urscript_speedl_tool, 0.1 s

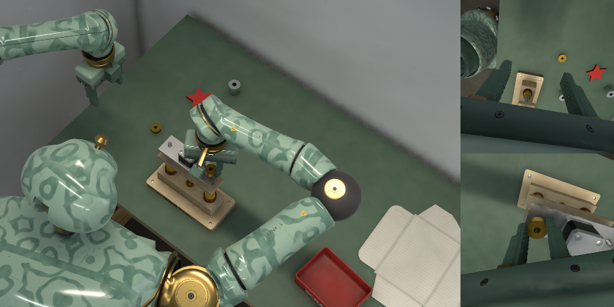R 15 1375 758, 0 100 0, -99 0 12, 25. L -227 1330 933, 1 100 0, 60 0 80, 69. Base. Camera 1578, 4 86 50, 100 -4 0

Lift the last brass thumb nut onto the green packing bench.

speedl(in_tool([0.001, -0.008, -0.086, 0.00, 0.00, 0.00]), a=5) # right
rq_move(254) # right
speedl(in_tool([-0.103, 0.007, 0.006, 0.00, 0.00, 0.00]), a=5) # left
rq_move(95) # left
set_base([0.000, 0.000, 0.00])
